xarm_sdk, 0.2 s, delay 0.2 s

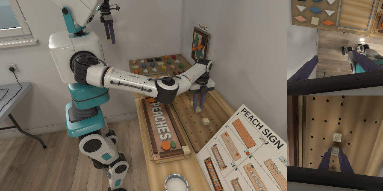R 572 -307 29, 0 0 -100, 96 -28 0, 27. L 289 341 321, 0 0 -100, 0 -100 0, 128. Base. Camera 30 -865 635, 30 77 -56, 91 -41 -8
right.set_servo_cartesian([572.1, -306.6, 29.3, -179.9, 0.0, 73.6])
right.set_gripper_position(178)
left.set_servo_cartesian([289.3, 340.6, 320.8, 180.0, 0.0, 0.0])
left.set_gripper_position(850)
base.move(0.0, 0.0, 0.0)

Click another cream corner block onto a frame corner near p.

right.set_servo_cartesian([572.1, -306.6, 31.8, -179.9, 0.0, 73.6])
right.set_gripper_position(98)
